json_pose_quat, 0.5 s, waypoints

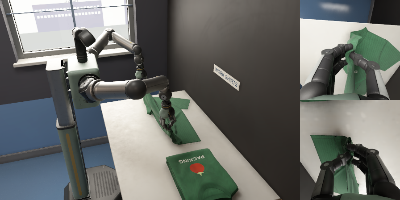R 504 -318 942, 10 -1 -100, -100 0 -10, 2, tips 0 -6 142, 23 2 142, 0 14 146, -23 6 144. L 492 284 941, 8 0 -100, 100 -1 8, 2, tips 0 7 142, 23 -2 143, 0 -13 147, -23 -4 144. Base. Camera 61 -1543 1874, 23 84 -49, 96 -27 -2
{"right": {"position": [0.504, -0.318, 0.942], "rotation": [0.031, -0.705, 0.707, -0.036], "gripper": 0.002, "thumb": [0.000, -0.006, 0.142], "index": [0.023, 0.002, 0.142], "middle": [0.000, 0.014, 0.146], "ring": [-0.023, 0.006, 0.144]}, "left": {"position": [0.492, 0.284, 0.941], "rotation": [0.029, 0.711, 0.702, 0.030], "gripper": 0.002, "thumb": [0.000, 0.007, 0.142], "index": [0.023, -0.002, 0.143], "middle": [0.000, -0.013, 0.147], "ring": [-0.023, -0.004, 0.144]}, "base": [0.000, 0.000, 0.000]}

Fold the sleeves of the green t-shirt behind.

{"right": {"position": [0.485, -0.318, 0.923], "rotation": [0.039, -0.705, 0.707, -0.043], "gripper": 0.000, "thumb": [0.000, 0.010, 0.133], "index": [0.023, 0.000, 0.142], "middle": [0.000, -0.001, 0.141], "ring": [-0.023, 0.000, 0.142]}, "left": {"position": [0.473, 0.284, 0.923], "rotation": [0.033, 0.710, 0.702, 0.038], "gripper": 0.000, "thumb": [0.000, -0.010, 0.132], "index": [0.023, 0.001, 0.141], "middle": [0.000, 0.003, 0.141], "ring": [-0.023, 0.002, 0.141]}}
